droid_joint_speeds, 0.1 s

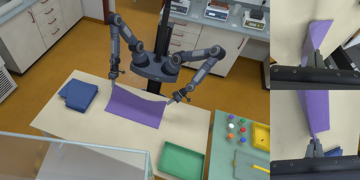R joints 21 21 4 130 -94 7 -19, 423 -276 158, 45 7 -89, 90 -3 44, 3. L joints 56 34 34 124 38 16 20, 429 217 154, 43 -57 -70, 89 14 43, 2. Torso joints 592. Base. Camera 1384 206 1410, -61 -18 -77, -33 94 5

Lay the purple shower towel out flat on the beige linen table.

[0.83, 0.11, 0.79, 0.16, -1.31, 0.26, 1.10, 1.00, 0.38, 0.18, 0.31, 0.18, 0.08, -0.32, -0.34, 1.00, -0.001, 0.000, 0.000, 0.00]
